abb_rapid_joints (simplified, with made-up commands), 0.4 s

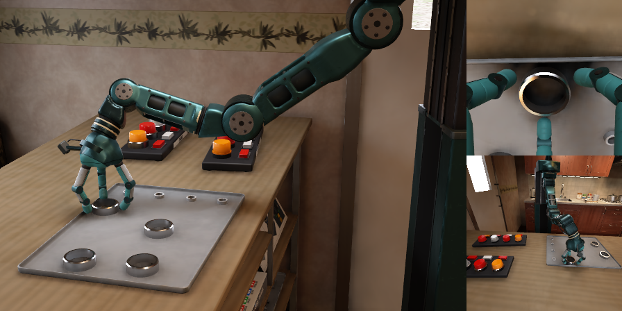R joints 5 46 62 30 -80 133, 661 2 866, 0 0 -100, -72 -69 -1, 73, tips 0 -43 153, 39 23 153, -39 23 153. Torso joints 626. Base. Camera 390 1317 1405, -1 -95 -31, -100 2 -1
MoveAbsJ [5.1,46.2,61.7,29.7,-80.2,133.2], v10, fine, tool0;
g_MoveTo 72.6;
Set_thumb [0.0,-43.2,152.7];
Set_index [39.4,22.8,152.6];
Set_middle [-39.0,22.5,152.6];
Set_torso [625.9];
Set_base [0.0,0.0,0.0];

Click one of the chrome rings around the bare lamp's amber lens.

MoveAbsJ [5.1,46.2,61.9,29.6,-80.3,133.3], v10, fine, tool0;
g_MoveTo 57.6;
Set_thumb [0.0,-34.7,152.7];
Set_index [32.1,18.4,152.7];
Set_middle [-32.2,18.2,152.6];
Set_base [-0.1,0.0,0.0];
